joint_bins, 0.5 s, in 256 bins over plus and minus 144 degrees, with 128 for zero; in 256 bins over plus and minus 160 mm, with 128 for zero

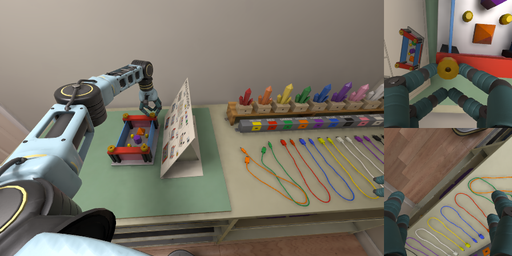R joints -25 118 31 108 115 -85 -46, 432 -339 274, 0 0 -100, 24 97 0, 112, tips 19 -66 131, 19 66 131, -19 66 131, -19 -66 131. L joints 87 47 -97 40 96 -83 -66, 573 486 116, 0 -1 -100, -53 85 0, 23, tips 19 19 130, 19 -19 131, -19 -7 126, -19 7 126. Torso joints 701. Base. Head 27 45. Camera 127 37 603, 63 32 -71, 45 -89 0

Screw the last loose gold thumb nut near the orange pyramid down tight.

128 128 128 128 128 128 128 255 128 128 128 128 128 128 128 128 128 128 128 128 127 130 130 135 126 128 80 17 128 128 128 128 128 128 128 128 128 128 128 128 129 128 128 128 128 128
